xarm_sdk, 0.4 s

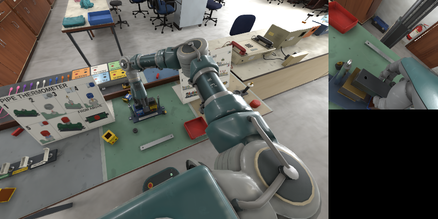R 519 -81 131, 0 0 -100, -100 4 0, 27, tips 15 24 125, 24 66 126, 6 66 126, -10 40 66, -21 39 60. Base. Head -24 57. Camera 118 -31 657, 49 -22 -84, -41 -91 0
arm.set_servo_cartesian([519.0, -81.1, 131.5, -179.9, 0.1, -92.3])
arm.set_gripper_position(243)
arm.move_thumb(15.5, 23.9, 124.6)
arm.move_index(23.9, 66.5, 126.1)
arm.move_middle(6.1, 66.3, 126.1)
arm.move_ring(-9.9, 40.0, 66.2)
arm.move_little(-21.5, 38.6, 59.6)
base.move(0.0, 0.0, 0.0)
head.move(-24.1, 57.3)

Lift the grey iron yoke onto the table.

arm.set_servo_cartesian([519.7, -80.7, 130.8, -179.9, 0.1, -92.3])
arm.set_gripper_position(83)
arm.move_thumb(18.4, 55.7, 113.1)
arm.move_index(22.0, 49.0, 119.7)
arm.move_middle(5.1, 51.5, 119.3)
arm.move_ring(-9.9, 40.0, 61.6)
arm.move_little(-20.5, 39.8, 56.4)
